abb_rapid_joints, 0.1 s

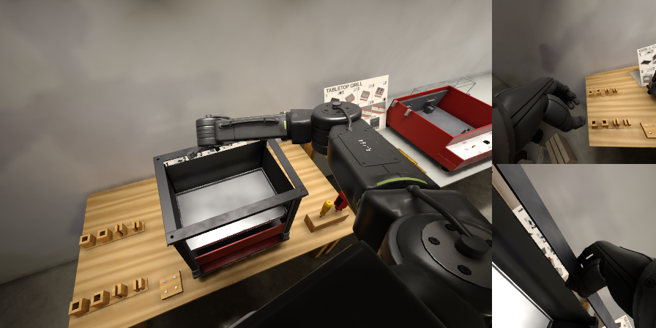R joints 75 36 -93 89 32 -73 63, 626 -204 447, 6 -32 -95, 100 -5 8, 0, tips 16 35 89, 15 53 90, 5 38 53, -8 36 47, -18 35 43. L joints -40 53 51 123 74 -67 24, 373 440 524, 9 -34 -94, -97 -25 0, 23, tips 13 -21 104, 18 -57 105, 3 -56 105, -10 -58 102, -23 -59 92. Torso joints 924. Base. Head -29 49. Camera 122 -37 952, 57 -32 -75, -49 -87 0
T_ROB_R: MoveAbsJ [75.4,36.4,-92.8,88.9,32.2,-73.1,63.2], vmax, fine, tool0;
T_ROB_R: g_MoveTo 0.0;
T_ROB_R: Set_thumb [16.1,35.2,89.1];
T_ROB_R: Set_index [15.3,53.0,90.1];
T_ROB_R: Set_middle [5.2,37.5,52.7];
T_ROB_R: Set_ring [-8.2,36.0,47.2];
T_ROB_R: Set_little [-18.5,35.3,42.5];
T_ROB_L: MoveAbsJ [-40.0,53.1,51.3,122.9,74.2,-67.1,23.6], vmax, fine, tool0;
T_ROB_L: g_MoveTo 22.5;
T_ROB_L: Set_thumb [13.1,-21.4,104.5];
T_ROB_L: Set_index [17.9,-56.8,105.4];
T_ROB_L: Set_middle [3.4,-56.4,104.9];
T_ROB_L: Set_ring [-10.0,-57.6,102.3];
T_ROB_L: Set_little [-22.8,-58.8,91.9];
Set_torso [924.2];
Set_base [0.0,0.0,0.0];
Set_head [-29.3,48.7];

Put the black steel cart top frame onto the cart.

T_ROB_R: MoveAbsJ [74.5,35.9,-92.7,87.4,32.9,-72.3,62.5], vmax, fine, tool0;
T_ROB_R: Set_thumb [17.6,57.3,72.3];
T_ROB_R: Set_index [19.9,29.5,73.3];
T_ROB_R: Set_middle [5.2,37.5,52.6];
T_ROB_R: Set_ring [-8.3,35.3,47.0];
T_ROB_R: Set_little [-18.3,35.4,42.5];
T_ROB_L: MoveAbsJ [-40.0,53.0,51.4,122.9,74.2,-67.2,23.5], vmax, fine, tool0;
T_ROB_L: g_MoveTo 22.4;
T_ROB_L: Set_thumb [13.1,-21.5,104.5];
T_ROB_L: Set_index [17.9,-57.1,105.4];
Set_base [0.0,-0.2,0.0];
